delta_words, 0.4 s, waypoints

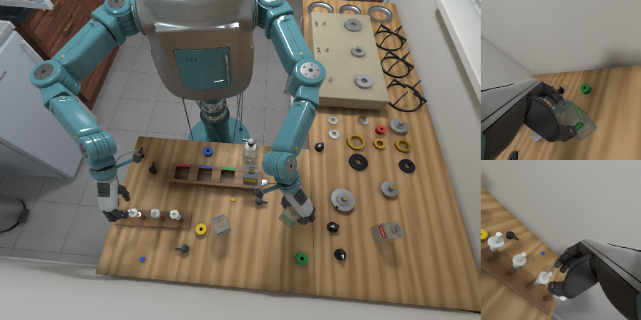R -357 727 184, 0 100 0, -9 0 -100, 30, tips 15 24 124, 24 69 125, 6 69 125. L 174 747 169, 0 100 0, -76 0 65, 46, tips 15 -15 124, 24 -77 125, 7 -77 125. Base. Camera 893, 1 90 43, 100 -1 0

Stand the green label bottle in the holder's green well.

R right 0 open 1t500500500i500500500m500500500 L left 47 up 67 away 36 cw 10 close 15t502473494i499514497m500514496
